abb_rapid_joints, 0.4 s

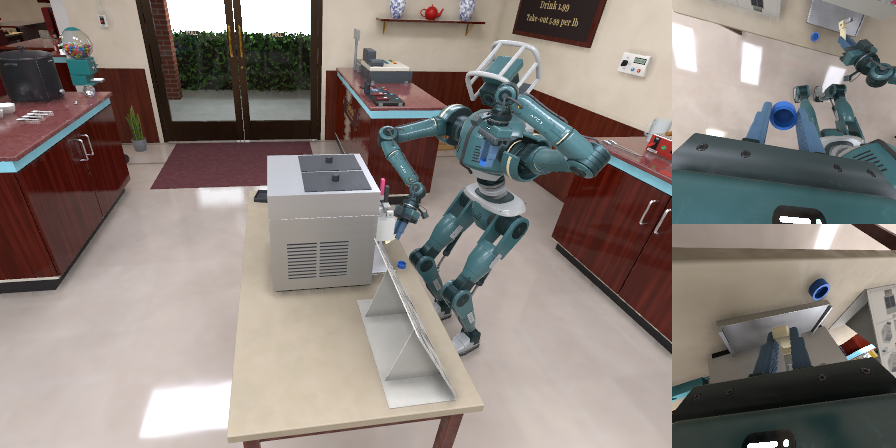R joints 82 14 -118 104 27 -57 -62, 462 40 85, 58 29 -76, -13 96 27, 17. L joints 137 63 -95 107 122 -115 36, 341 298 496, 5 -2 -100, -26 -97 1, 34. Torso joints 363. Base. Camera 1250 1161 944, -36 -78 -52, -92 40 3
T_ROB_R: MoveAbsJ [81.6,13.7,-118.3,103.7,26.7,-56.8,-62.0], vmax, fine, tool0;
T_ROB_R: g_MoveTo 17.2;
T_ROB_L: MoveAbsJ [137.2,63.4,-94.6,107.5,122.3,-115.3,36.2], vmax, fine, tool0;
T_ROB_L: g_MoveTo 33.8;
Set_torso [363.2];
Set_base [0.0,0.0,0.0];

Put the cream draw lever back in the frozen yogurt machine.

T_ROB_R: MoveAbsJ [86.5,26.2,-114.7,109.1,57.4,-42.0,-69.6], vmax, fine, tool0;
T_ROB_R: g_MoveTo 0.0;
T_ROB_L: g_MoveTo 0.4;
Set_base [0.1,0.0,0.0];
